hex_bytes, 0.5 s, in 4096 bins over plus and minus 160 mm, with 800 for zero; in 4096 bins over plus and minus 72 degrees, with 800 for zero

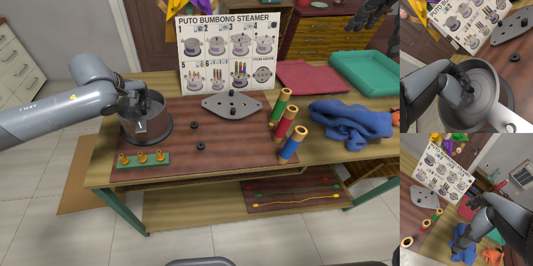R 352 164 392, 0 100 0, -6 0 100, 96, tips 17 -13 122, 29 106 124, 6 107 125, -18 107 121. L -194 427 461, 2 100 1, -28 1 -96, 28, tips 17 -25 123, 25 -69 125, 6 -69 124, -15 -70 121. Camera 1326, 0 77 64, 100 0 0

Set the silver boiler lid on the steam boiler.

8008008008008008000008008008008008008008008008008008008008507E958F800800800B288008008007FA7F47FF8007F48017FF7F4800
